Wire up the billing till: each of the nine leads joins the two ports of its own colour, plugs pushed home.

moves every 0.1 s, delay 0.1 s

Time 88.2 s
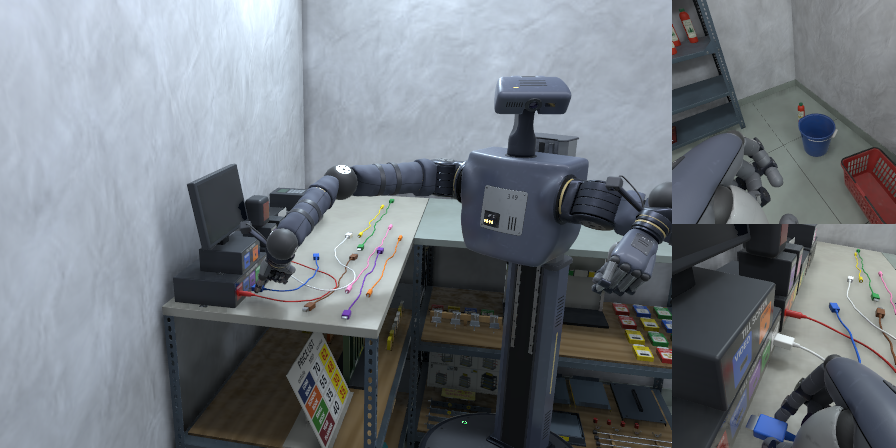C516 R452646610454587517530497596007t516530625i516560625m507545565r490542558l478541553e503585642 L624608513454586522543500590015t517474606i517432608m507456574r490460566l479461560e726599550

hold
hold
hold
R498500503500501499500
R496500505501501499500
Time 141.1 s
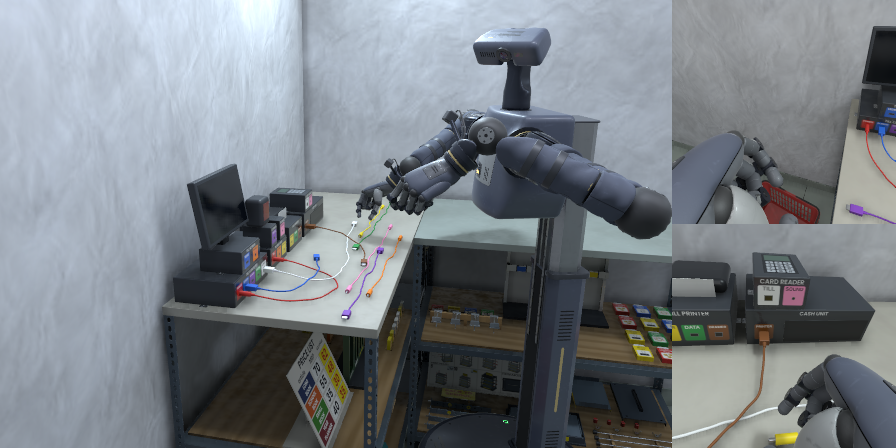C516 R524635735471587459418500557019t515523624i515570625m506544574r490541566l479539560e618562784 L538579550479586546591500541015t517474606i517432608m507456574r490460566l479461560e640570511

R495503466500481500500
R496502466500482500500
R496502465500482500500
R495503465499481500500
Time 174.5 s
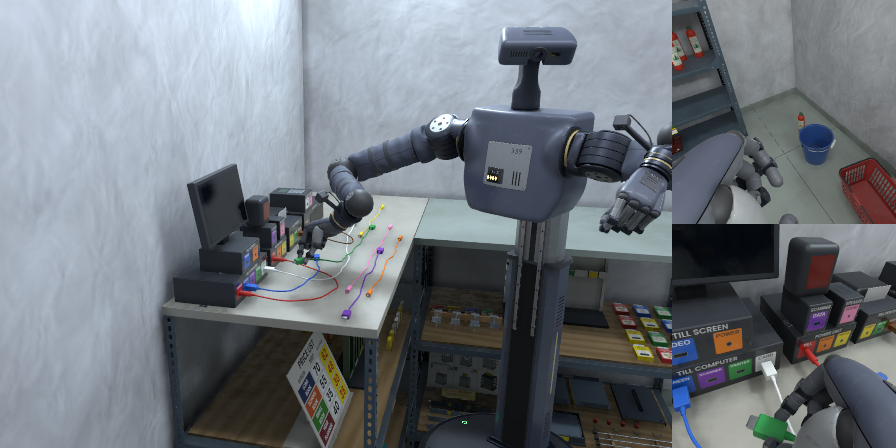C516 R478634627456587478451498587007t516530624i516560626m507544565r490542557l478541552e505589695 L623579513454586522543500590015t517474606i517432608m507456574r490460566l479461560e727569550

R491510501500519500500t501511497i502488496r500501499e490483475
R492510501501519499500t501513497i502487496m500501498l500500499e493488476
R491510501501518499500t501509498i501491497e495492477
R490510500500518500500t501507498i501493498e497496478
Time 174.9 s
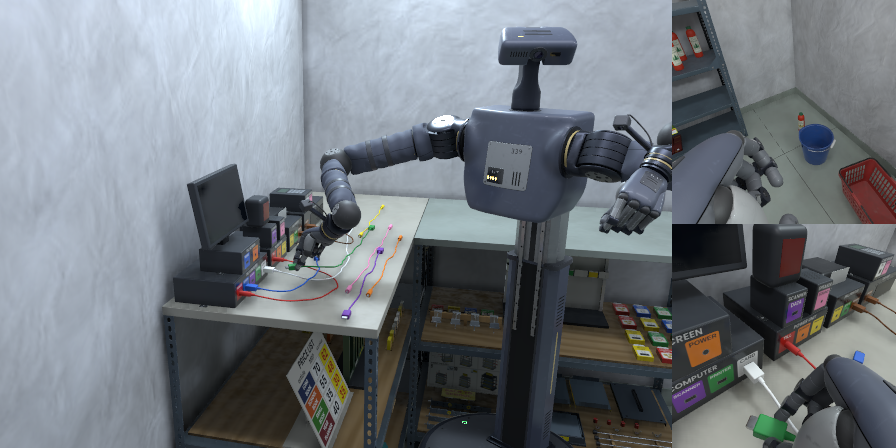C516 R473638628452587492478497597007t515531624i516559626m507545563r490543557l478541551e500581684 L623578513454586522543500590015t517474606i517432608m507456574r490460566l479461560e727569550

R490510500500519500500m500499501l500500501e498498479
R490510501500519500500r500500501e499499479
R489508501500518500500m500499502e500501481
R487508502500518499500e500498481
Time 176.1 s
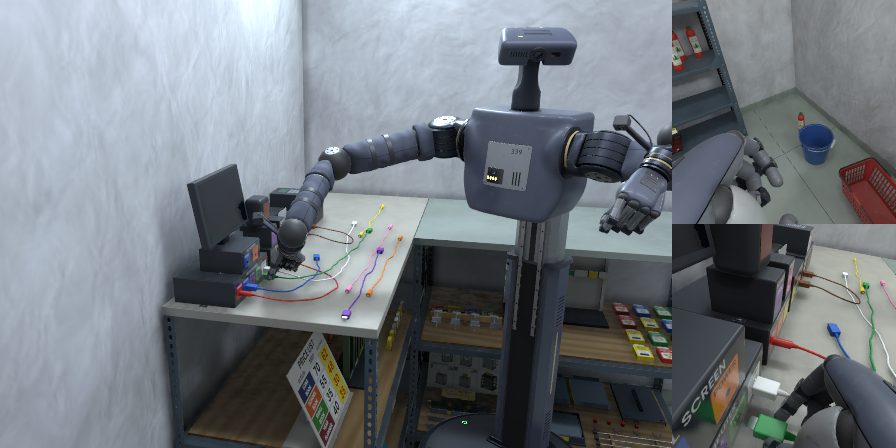C516 R457646632455587518530496595007t515530624i516560626m507544565r490543557l478541552e499576665 L623579513454586522543500590015t517474606i517432608m507456574r490460566l479461560e727569549

R499500500
R498500501499500500500
R496500501
R495500501
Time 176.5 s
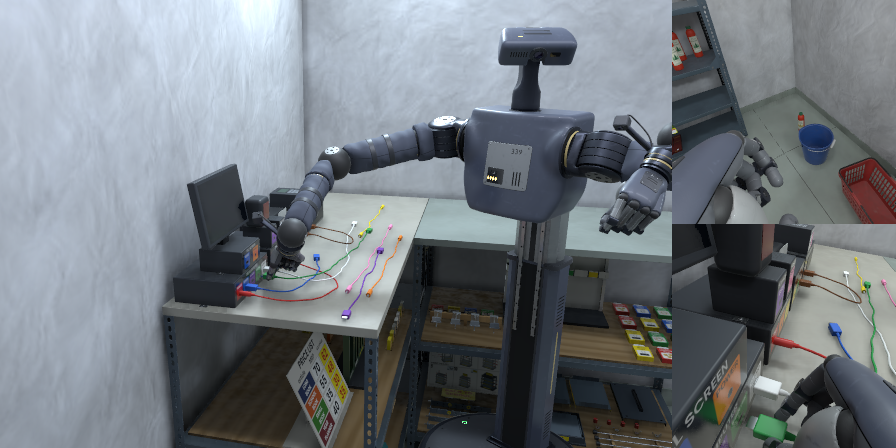C516 R456647632455588517530497595007t515530624i516560626m507544565r490543557l478541552e499576665 L623579513454586522543500590015t517474606i517432608m507456574r490460566l479461560e727569550

R495500501
R495499502
R495499501
R495500501
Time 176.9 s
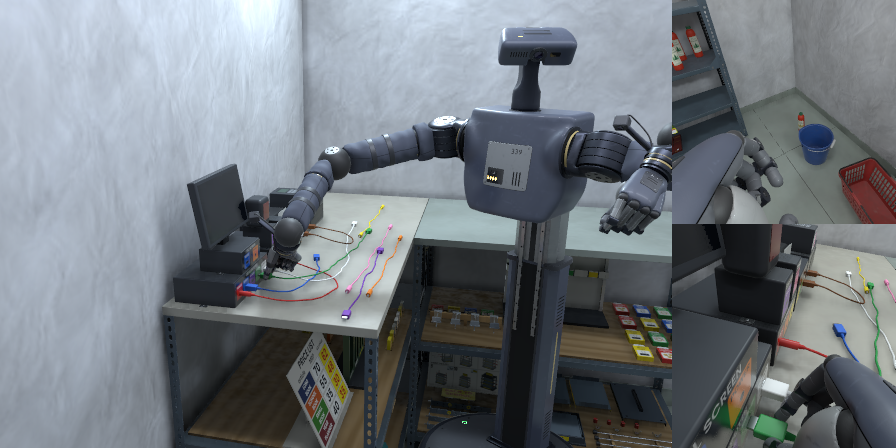C516 R454646633455588517530497595007t515530624i516560626m507544565r490543557l478541552e499576665 L623579513454586522543500590015t517474606i517432608m507456574r490460566l479461560e727569550

R496500501i501491497r500499500
Rt503509498i502490497m500501499
Rt503510497i502488496r499500499
Rt503512497i502487496m500501498l501500499
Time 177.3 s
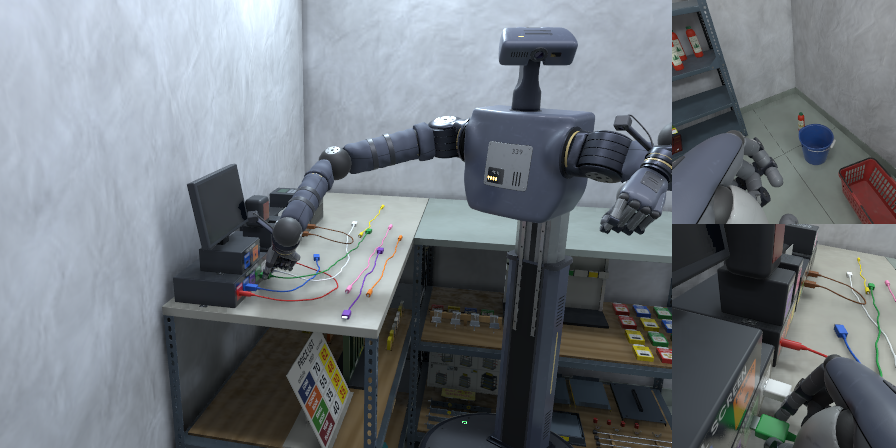C516 R453646632455588517530497595007t515531624i516560626m507544564r490542558l478541552e499576664 L624579513454586522543500590015t517474606i517432608m507456574r490460566l479461560e727569550

Rt503516496i503483494m500500499
Rt504526490i505473488l501500500
R497501500t506532486i507467483
R497501501
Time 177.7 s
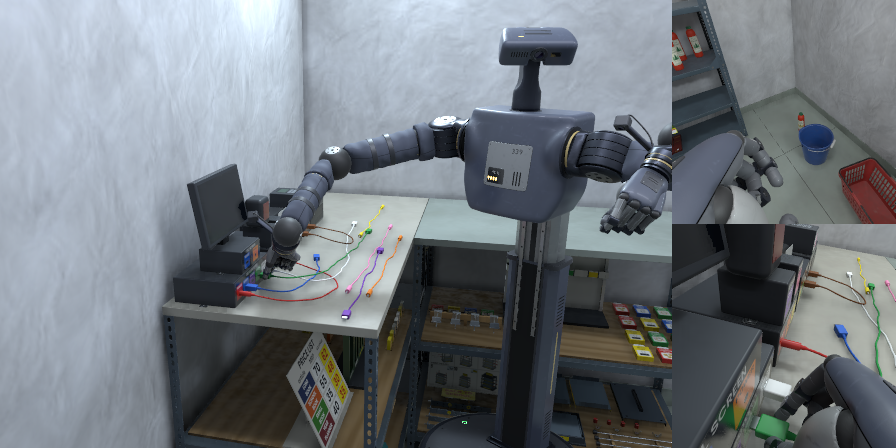C516 R453646633455588517530497595005t515532624i516560626m507545563r490543557l478541552e499576664 L624579513454586522543500590015t517474606i517432608m507456574r490460566l479461560e727569550

R497501503t506532486i507466482l500500499
R495501503r500501499
R493501502
R492502501500501501500
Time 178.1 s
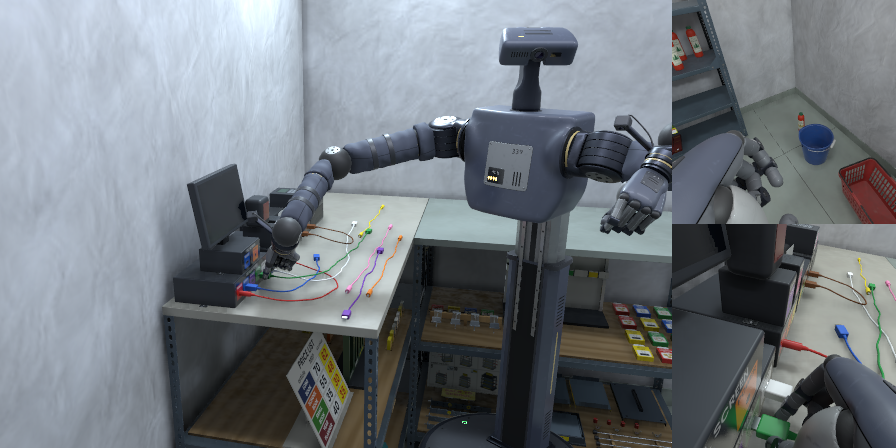C516 R453646633455588517530497595005t514533624i516560626m507545563r490543556l478541551e499576664 L624579513454586522543500590015t517474606i517432608m507456574r490460566l479461560e727569550

R490502501
R489503501
R488503501
R487504501t506531486m500500499
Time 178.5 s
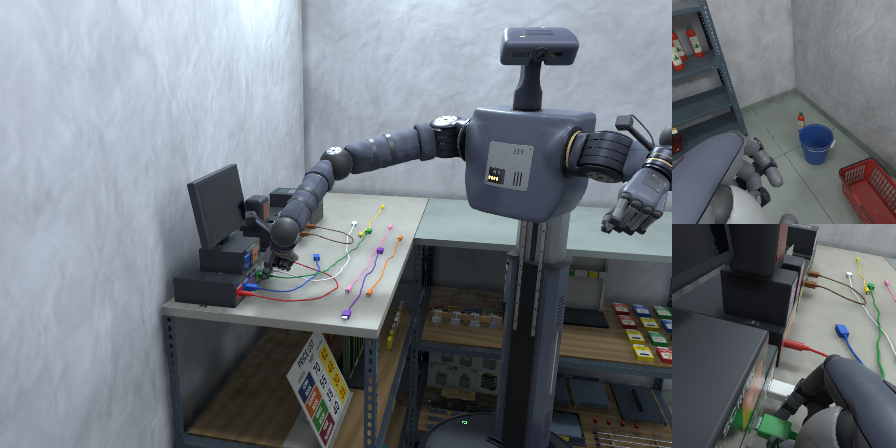C516 R452646633455588517531497595004t513533623i515560626m507545563r490543556l478541551e499577663 L624579513454586522543500590015t517474606i517432608m507456574r490460566l479461560e727569550

R487504501
R489503500
R491502499
R495501500
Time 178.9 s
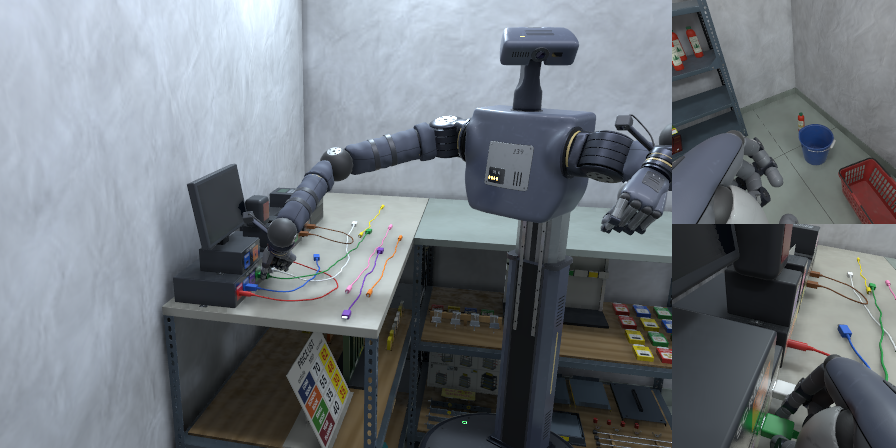C516 R451647633455588518531497595003t510535623i515562626m507545562r490543556l478541551e500577662 L624578513454586522543500590015t517474606i517432608m507456574r490460566l479461560e727569549

R499501501
hold
R498501500 L499500500
hold
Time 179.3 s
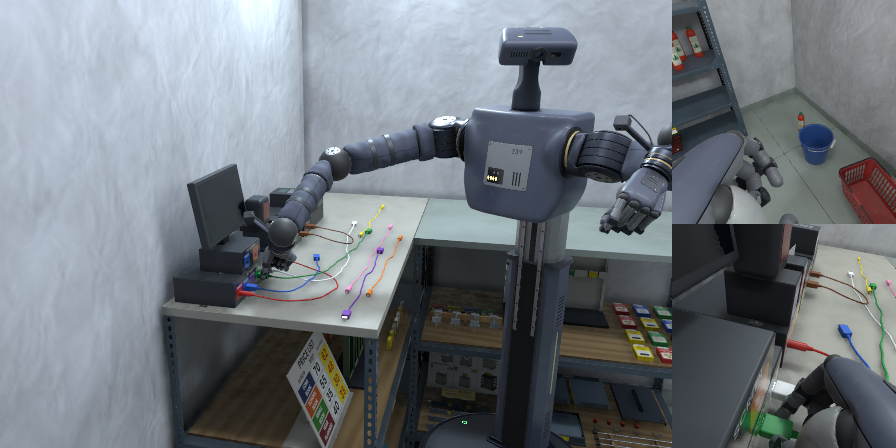C516 R451646633455587517531497595004t511534623i515561626m507545562r490543556l478541551e499576663 L624579513454586522543500590015t517474606i517432608m507456574r490460566l479461560e727569549

R498501501 L499500500
hold
Rt505523491i505472488
R499501500t502508498i502490497
R500501500t500499500i500501500
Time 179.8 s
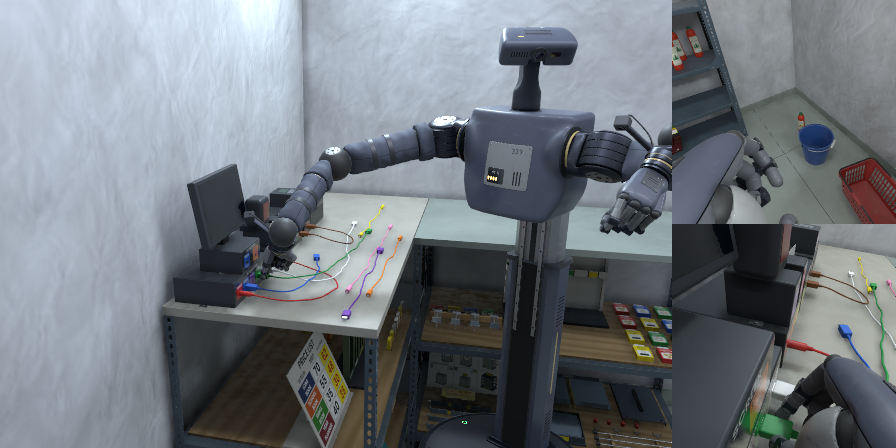C516 R451646633455587517531497595004t511534623i516561626m507545562r490543556l478541551e499576663 L624579513454586522543500590015t517474606i517432608m507456574r490460566l479461560e727569550

R504502499t500498500i499502500
R509502498499501501500t500497500i499503500
R514502498499502502500t500496500i499503500
R515502498499502502500t502494500i500504499m500499505r500498503l500500503
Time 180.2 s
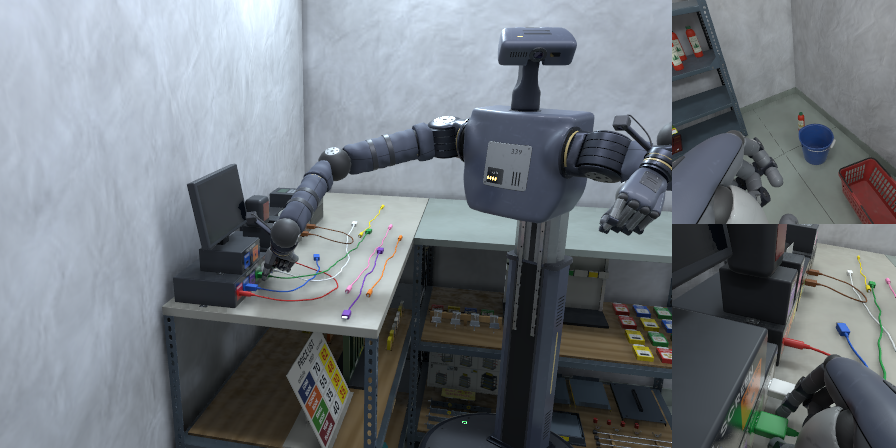C516 R454647632454587517532499595009t511531623i515565626m507545562r490543556l478541551e499577664 L623579513455586522543500590015t517474606i517432608m507456574r490460566l479461560e727569550

R509501499t503496501i500502499m500499504r500499503l500499503
Rm499499508r500498506l501498506
R500500500m499500506r500499503l501499503
Rm500500503
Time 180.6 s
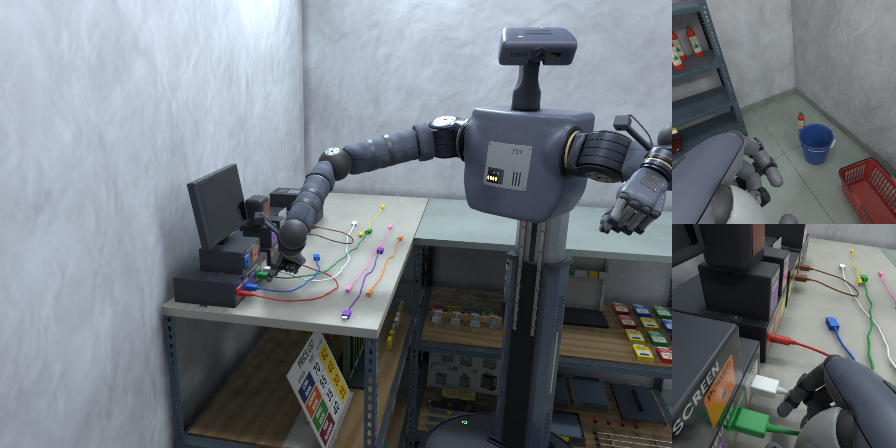C516 R457647632453586517533500594014t514526624i515567625m507544567r490542560l478540554e499577665 L624579513454586522543500590015t517474606i517432608m507456574r490460566l479461560e727569550

R501499500t501497500i500503500m500500502r500500502l500500502
R504490499m500500502e498492501
R510482499500502500500r500500502e496483501
R524480502500507500500m500500502r500500502l500500502e496478504
